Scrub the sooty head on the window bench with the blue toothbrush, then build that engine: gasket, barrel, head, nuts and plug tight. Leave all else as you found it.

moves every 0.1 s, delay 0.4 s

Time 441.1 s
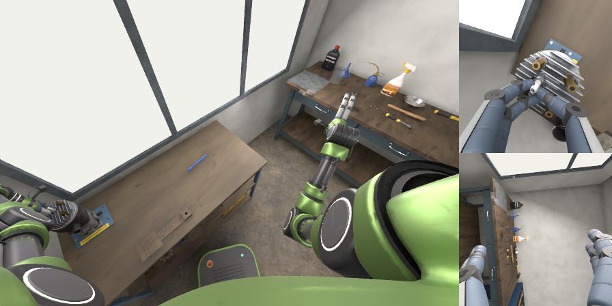C555 R622622392547500588500400500126t500413639i512586640m488585640e563653279 L294685305477597513572525436000t500506644i512490647m488502643e370608271

L501497506486567498500
L502497506488567497500
L503497505490567497500
L504497504492567497500
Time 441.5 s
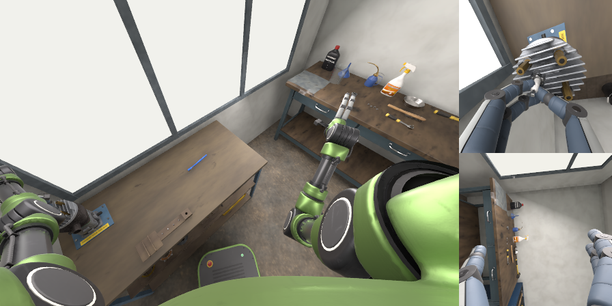C555 R622622392547500588500400500126t500413639i512586640m488585640e563653279 L294685306486599509503510401000t500507644i512491646m488503642e374611275

L505497503494568497500
L506497502496568497500
L506497502497568497500
L506497501499563497500
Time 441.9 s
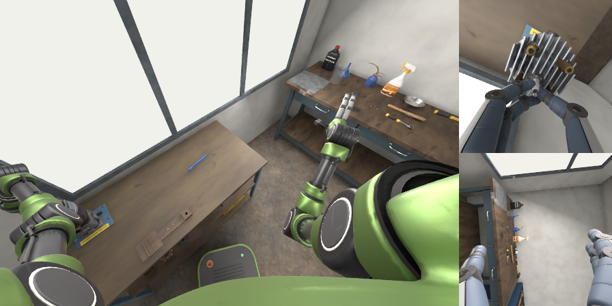C555 R622622392547500588500400500126t500413639i512586640m488585640e563653279 L294685307497600504430501429000t500508644i512492646m488503642e382622272

L504497500500544498500
L503496500501523500500
hold
hold
